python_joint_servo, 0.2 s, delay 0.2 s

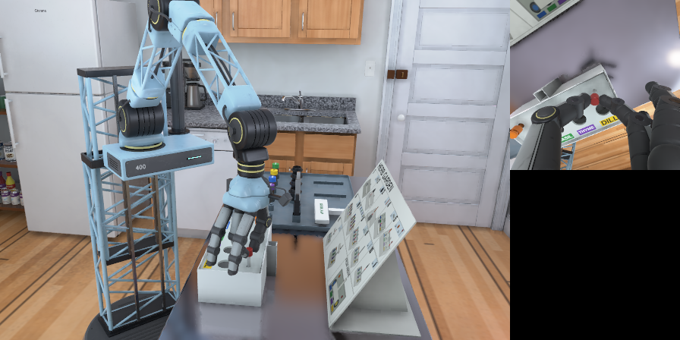R joints 4 40 1 88 -3 51 71, 805 -47 1049, 1 -3 -100, 31 -95 3, 12, tips 0 -19 175, 30 95 176, 0 16 178, -30 95 176. Torso joints 580. Camera 1557 -573 1538, -77 55 -31, 58 81 1
arm.servo_j([0.067, 0.696, 0.019, 1.537, -0.048, 0.898, 1.238])
arm.gripper.move(0.012)
arm.move_thumb(0.000, -0.019, 0.175)
arm.move_index(0.030, 0.095, 0.176)
arm.move_middle(0.000, 0.016, 0.178)
arm.move_ring(-0.030, 0.095, 0.176)
torso.move(0.580)

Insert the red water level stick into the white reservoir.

arm.servo_j([0.066, 0.705, 0.018, 1.545, -0.048, 0.881, 1.238])
arm.gripper.move(0.000)
arm.move_thumb(0.000, -0.006, 0.170)
arm.move_index(0.030, 0.096, 0.176)
arm.move_middle(0.000, -0.004, 0.170)
arm.move_ring(-0.030, 0.094, 0.176)
